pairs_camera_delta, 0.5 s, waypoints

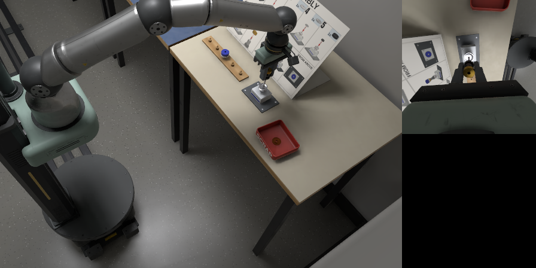R 218 -198 1212, -5 53 84, -83 44 -33, 24. Base. Camera 1030, 5 -53 -84

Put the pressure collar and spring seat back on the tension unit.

position x=+0 y=+3 z=+5 rotation rx=-0.4 ry=+0.0 rz=+0.1 grip=-1 | base forward=+0 left=+1 turn_left=+0.0
